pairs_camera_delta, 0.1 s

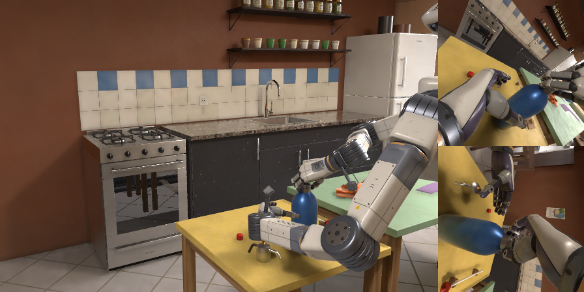R 302 141 1354, -6 53 84, -100 3 -9, 30, tips 17 23 124, 24 68 125, 7 68 126, -10 43 56, -22 42 51. L 223 218 1315, 82 9 57, 55 15 -82, 96, tips 15 12 123, 21 -105 124, 4 -106 125, -13 -107 121, -28 -104 102. Base. Camera 641, -1 -98 -20

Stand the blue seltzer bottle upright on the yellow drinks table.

R: position x=+1 y=+2 z=-2 rotation rx=+1.2 ry=-0.6 rz=+0.0 grip=-15 thumb thumb_x=+2 thumb_y=+29 thumb_z=-9 index index_x=-1 index_y=-16 index_z=-4 middle middle_x=-1 middle_y=-14 middle_z=-6 ring ring_x=+0 ring_y=+0 ring_z=+0 little little_x=+1 little_y=-1 little_z=+0 | L: position x=+0 y=+0 z=+0 thumb thumb_x=+0 thumb_y=+0 thumb_z=+0 index index_x=+0 index_y=+0 index_z=+0 middle middle_x=+0 middle_y=+0 middle_z=+0 ring ring_x=+0 ring_y=+1 ring_z=+0 little little_x=+0 little_y=+0 little_z=+0 | base forward=+0 left=+0 turn_left=+0.0
